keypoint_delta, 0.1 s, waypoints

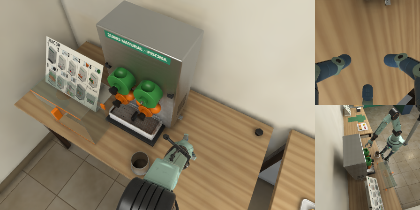R 147 950 368, 25 84 48, 91 -37 17, 58, tips 0 -37 147, 32 18 147, -32 19 147. Base. Camera 1095, 2 84 54, 100 -2 0

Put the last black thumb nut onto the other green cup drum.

R529501499492509480498508494i501499500m500500500 B501500500
